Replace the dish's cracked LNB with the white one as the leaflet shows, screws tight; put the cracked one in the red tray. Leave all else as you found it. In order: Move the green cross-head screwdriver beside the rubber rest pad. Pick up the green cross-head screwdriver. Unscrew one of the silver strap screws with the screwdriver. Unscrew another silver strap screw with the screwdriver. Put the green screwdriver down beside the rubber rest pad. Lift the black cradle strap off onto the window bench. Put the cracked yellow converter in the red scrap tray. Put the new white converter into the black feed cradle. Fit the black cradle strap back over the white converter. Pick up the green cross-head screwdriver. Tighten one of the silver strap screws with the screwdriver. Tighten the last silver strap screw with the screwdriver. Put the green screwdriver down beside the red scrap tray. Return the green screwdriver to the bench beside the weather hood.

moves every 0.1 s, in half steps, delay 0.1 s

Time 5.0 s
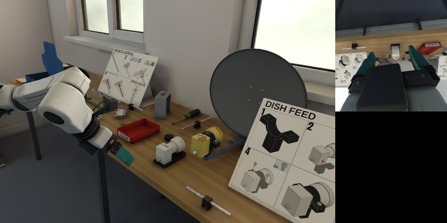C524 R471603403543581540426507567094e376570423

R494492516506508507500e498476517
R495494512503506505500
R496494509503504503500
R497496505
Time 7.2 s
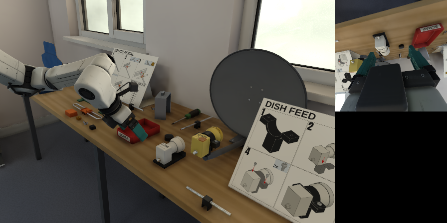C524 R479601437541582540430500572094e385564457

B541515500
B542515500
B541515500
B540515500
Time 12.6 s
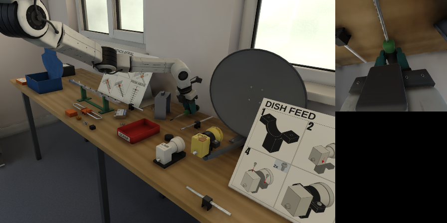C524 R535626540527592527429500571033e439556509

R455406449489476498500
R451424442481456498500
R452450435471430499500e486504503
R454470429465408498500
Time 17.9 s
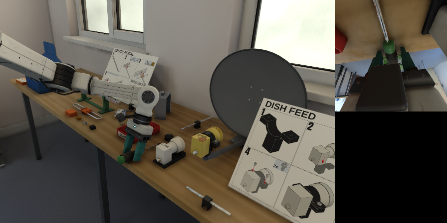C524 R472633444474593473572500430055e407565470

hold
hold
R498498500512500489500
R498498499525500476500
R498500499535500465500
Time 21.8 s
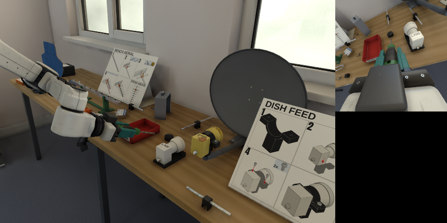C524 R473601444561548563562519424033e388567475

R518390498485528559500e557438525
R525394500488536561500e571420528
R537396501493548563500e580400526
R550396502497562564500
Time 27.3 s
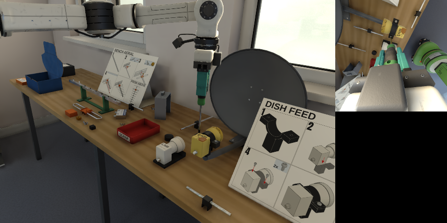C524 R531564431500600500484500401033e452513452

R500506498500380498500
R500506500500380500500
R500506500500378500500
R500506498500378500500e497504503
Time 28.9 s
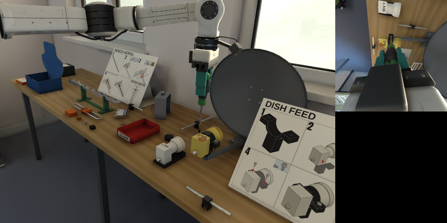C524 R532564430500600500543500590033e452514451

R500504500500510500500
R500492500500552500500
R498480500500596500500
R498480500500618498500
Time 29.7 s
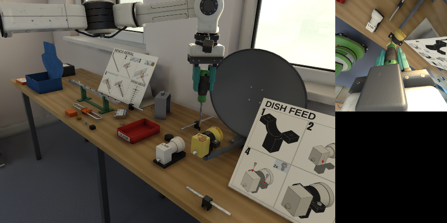C524 R531561430500600500600500510033e452512452

R498500500500622500500
R498500500500622500500e500494502
R499500502502622500500
R500500502500622500500
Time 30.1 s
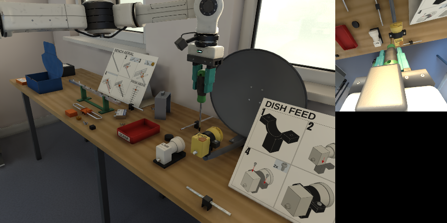C524 R531562431500600500561500421033e452512452

R500500502500622500500e502498500
R502500501500622500500
R500500502502622500500
R500502500502622500500
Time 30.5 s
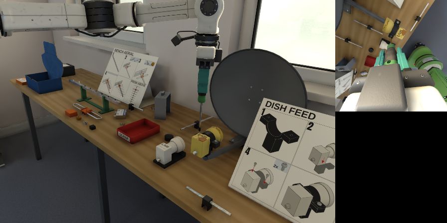C524 R531562431500600500476500403033e452512452

R502500500500622500500
R502500500500622500500
R502500500500622500500
R500500500500622500500
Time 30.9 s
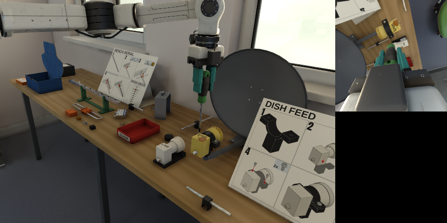C524 R532562431500600500409500458033e452512452

R500502498500622500500
R500508498500622498500
R501514498500606498500e499488504
R500510500500524500500e500484502
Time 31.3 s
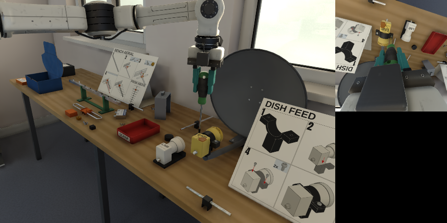C524 R532564431500600500410500544033e452514452

R500504502500432500500e500496502
R499504502500386500500
R498504500500378500500
R498504500500376500500e500502502
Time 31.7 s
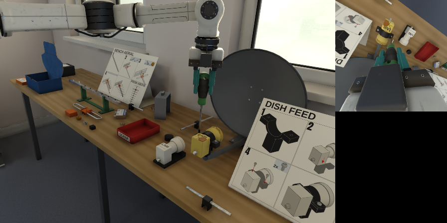C524 R532564431500600500400500500033e452512452

R498504500500376500500
R498504500500376500500
R500504500500374500500e499504502
R500504500500374500500
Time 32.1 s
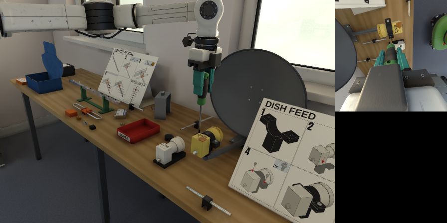C524 R531564431500600500437500422033e452513452

R500504498500376500500
R500504498500376500500e499502502
R500504498500376498500
R500504500500376498500
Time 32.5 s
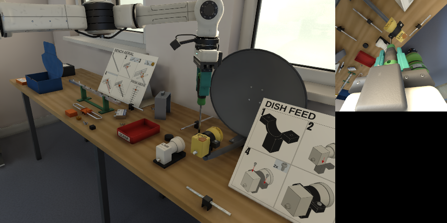C524 R531564431500600500522500403033e452513452

R500504500500376500500
R500504498500374500500e500504500
R500504498500374498500
R500504500500376498500
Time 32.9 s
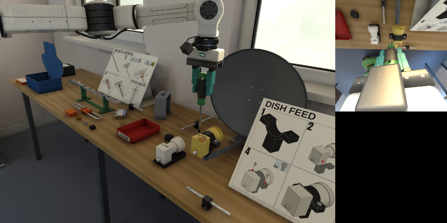C524 R531564430500600501590500457033e452513452

R502504500498376500500e498504500
R502504500500376500500
R501504498500376500500
R502504500500374498500
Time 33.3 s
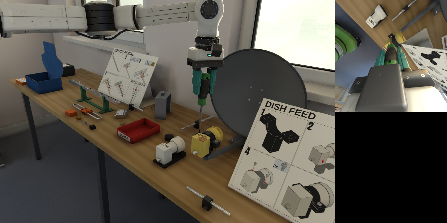C524 R531564430500600500590500543033e452514452

R502502500500390498500e499502502
R502490500500474498500
R500480500500566498500
R498480500500612498500
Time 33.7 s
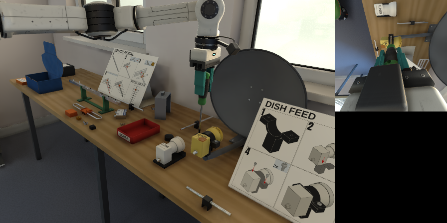C524 R532563430500600500565500576033e452514451

R498492500500620500500e500490502
R498500500500622502500e502492500
R498498500500622500500
R498500500500622500500
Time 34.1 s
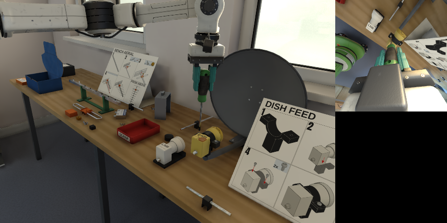C524 R531561430500600500600500498033e452512452

R498502500502622500500e500494502
R500500500502622500500
R500498502500622500500
R500500502500622500500
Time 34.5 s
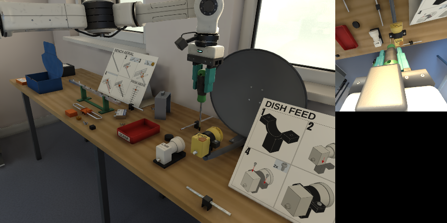C524 R531561431500600500561500421033e452512452

R500500500500622500500e500496502
R500500500500622500500
R500500502500622500500
R500502500500622500500
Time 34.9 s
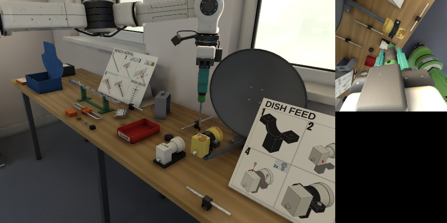C524 R531562431500600500476500403033e452512452

R502500500500622500500
R502500500502622500500
R502500500501622498500
R500500500500622500500
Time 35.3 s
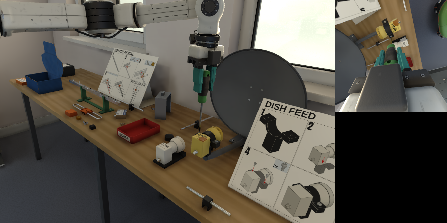C524 R532562431500600501409500458033e452512452

R500502500500622500500
R501508498500622500500
R501514498500614500500e500490502
R500510498500574500500e500484502
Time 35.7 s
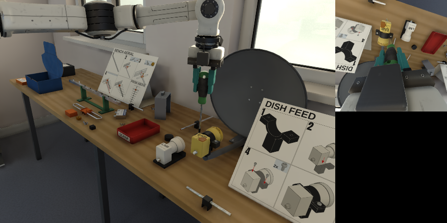C524 R532564431500600500410500544033e452513451

hold
hold
hold
R500504502500450500500
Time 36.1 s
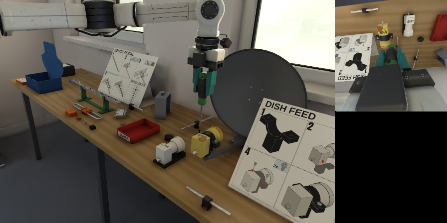C524 R532564431500600500422500563033e452511452

R500504502500400500500
R499504502500378500500
R498504500502376500500e499502504
R498504500500374500500
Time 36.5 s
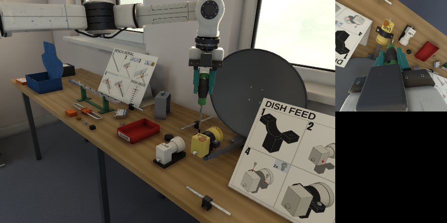C524 R532564431500600500400500500033e452512452

R498504500500374500500
R498504500500376500500
R498504500500376500500e500500502
R500504500500376500500
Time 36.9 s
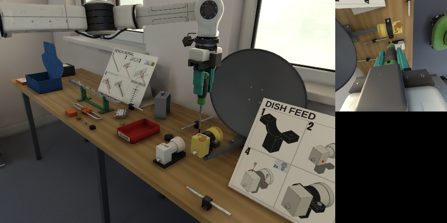C524 R531564431500600500437500422033e452513452

R500504500500374500500
R500504498500374500500e497506503
R498504499500376498500
R500504498500376498500e500504502
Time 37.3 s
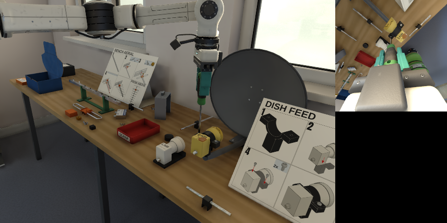C524 R531564431500600500522500403033e452513452

R500504498500374500500
R501504498500374500500
R500504500500376498500e499506502
R500504500498376499500
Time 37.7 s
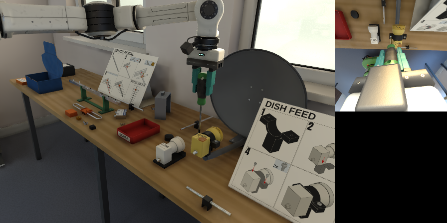C524 R531564430500600501590501457033e452514452

R502504500500376498500e497504503
R501504498500376500500
R502504500500376500500
R502504500500374498500e499502502
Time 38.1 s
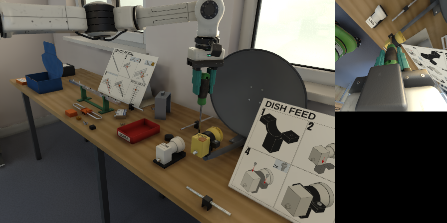C524 R531564430500600500594500533033e452514451

R502502500500390498500
R500490500500474498500
R500480500500566498500
R498480500500612498500
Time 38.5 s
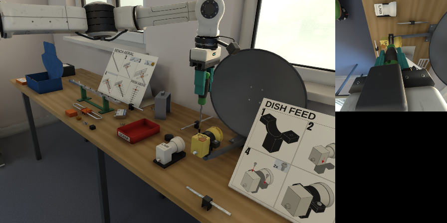C524 R531563430500600500565500576033e452514451

R498492500500620500500e500488502
R498500500500622500500e499490502
R498500500500622500500
R498500500500622500500
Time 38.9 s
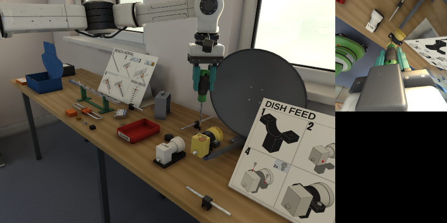C524 R531561430500600500600500498033e452512452

R500500500502622500500
R500500500502622500500e502492500
R500500500500622500500
R500500502500622500500
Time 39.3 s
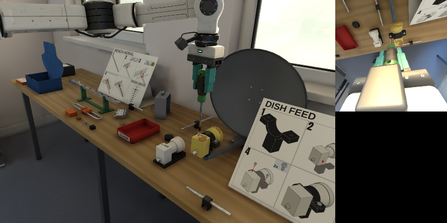C524 R531561430500600500561500421033e452512452

R500502502500622500500
R500500502502622500500e500494502
R500500500502622500500
R500500500500622500500
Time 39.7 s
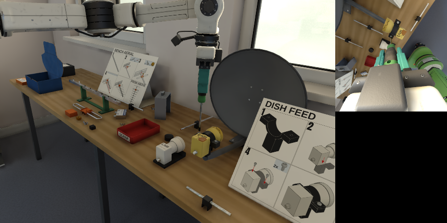C524 R531562431500600500476500403033e452512452

R500502500500622500500e502498500
R502500500500622500500
R502498500500622500500
R502498500500622500500
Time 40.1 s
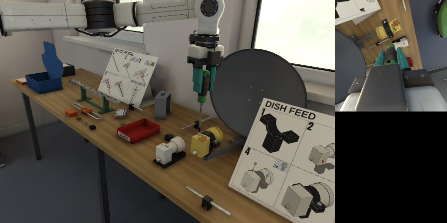C524 R532562431500600500409500458033e452511452

R500502500501622498500e500494502
R500508500500622498500
R500512500500606500500
R500512500500522500500
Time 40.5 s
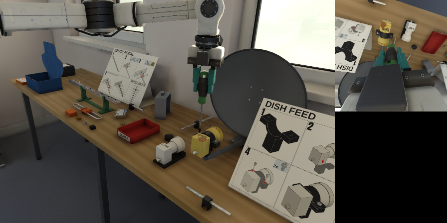C524 R532563431500600500410500544033e452511452

R500506500500432500500e500500502
R498504500500388500500
R498504500500378500500
R498504500500376500500
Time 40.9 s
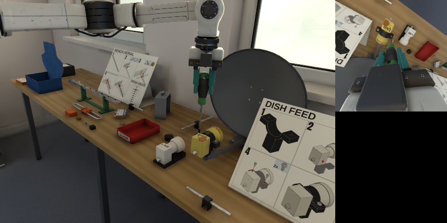C524 R532564431500600500400500500033e452512452

R500504500500374500500e499502502
R500504500500374500500
R500504500500376500500
R498504499500376498500e499504504
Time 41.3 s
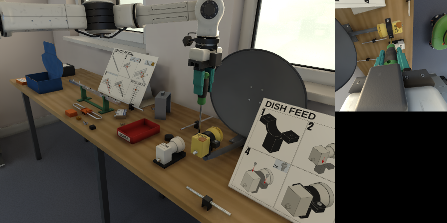C524 R531564431500600500438500422033e452512452

R498504499500374498500
R500504500500374498500
R500504500500376500500e500506500
R500504498500376500500
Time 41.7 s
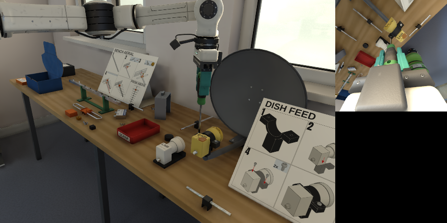C524 R531564431500600500522500403033e452513452

R500504498500374500500e500506500
R500504498500374500500
R501504498500376498500e499502502
R502504500500376498500
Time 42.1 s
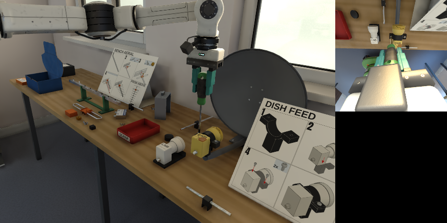C524 R531564430500600500590500457033e452514452

R502504500500376498500
R502504500500374500500
R502504500500374500500e498502500
R502504500500376498500
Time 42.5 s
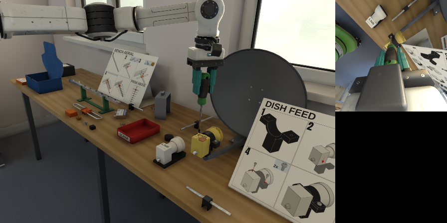C524 R531564430500600500590500544033e452515451

R502504500500384498500
R502504500500424498500
hold
hold
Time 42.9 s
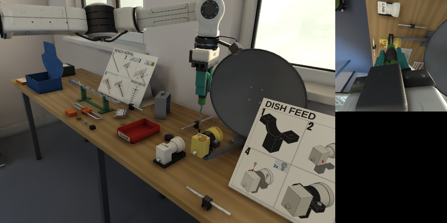C524 R531564430500600500545500589033e452515451

hold
R500490500500548500500
R500480500500598500500e499482502
R498480500500618498500e497484505
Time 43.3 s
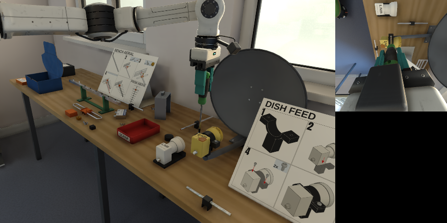C524 R532563430500600500556500583033e452515451

R498492500500620500500e497490505
R498500500500622500500e499496502
R498500499500622500500
R498500500500622500500
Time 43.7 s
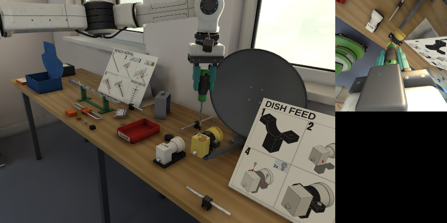C524 R531561430500600500600500499033e452513452

R500500500500622500500e500496502
R500500500500622500500
R499500502502622500500
R499502502502622500500e500494502
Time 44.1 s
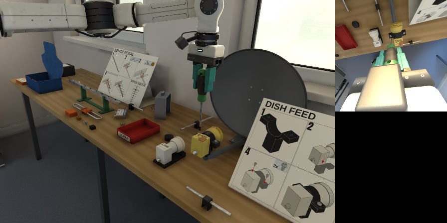C524 R531561430500600500570500428033e452512452

R500500502500622500500
R502498501500622500500
R502500500500622500500
R500500500502622500500
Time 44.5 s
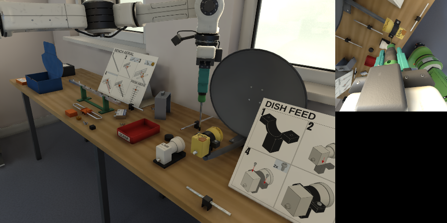C524 R531562431500600500476500403033e452512452

R500500500500622500500
R500500500500622500500
R502502500500622500500
R502502500500622498500
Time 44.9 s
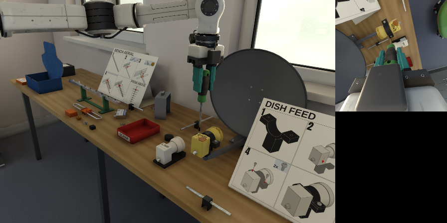C524 R531562431500600500409500458033e452513452

R500502498500622498500
R500508498500622500500
R501512498500606500500e500486502
R500510500500524500500e499486502
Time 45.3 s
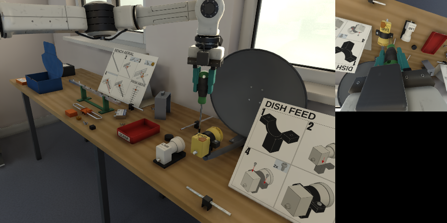C524 R532563431500600500406500534033e452514451

R500504502500432498500e498496507
R500504502500388500500
R500504502500378500500
R498504500502376500500e499502504
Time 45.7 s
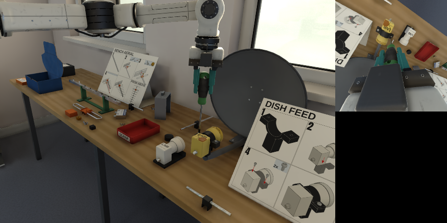C524 R532564431500600500400500500033e452512452

R498504500502374500500
R498504500500374500500
R498504500500376500500
R498504500500376500500e499504502
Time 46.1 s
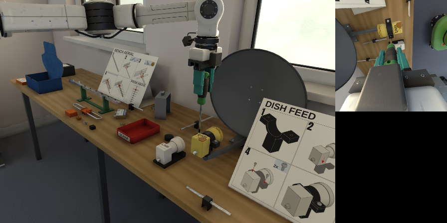C524 R531564431500600500438500422033e452513452

R500504500500376500500
R500504500500376500500
R500504498500376500500e497504503
R500504498500376498500
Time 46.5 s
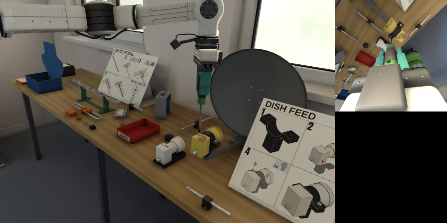C524 R531564431500600500522500402033e452513452

R500504498500376500500
R500504498500374500500e500504500
R500504498500374498500
R502504500500376498500
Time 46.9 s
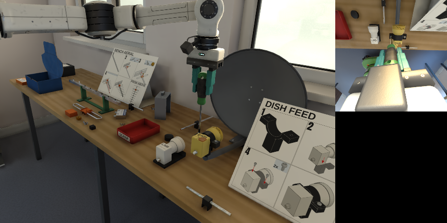C524 R531563430500600501590500457033e452514452

R502504500498376500500e501508498
R502504500500376498500
R502504500500376498500e499504502
R502504500500376498500
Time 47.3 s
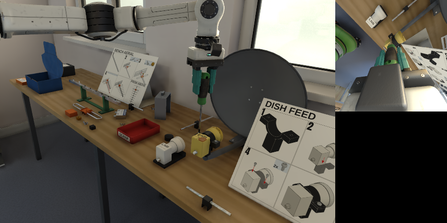C524 R531563430500600500594500533033e452515451

R502502500500392498500
R502490500500474498500
R500480500500564498500e500486502
R500480500500610498500e497482505
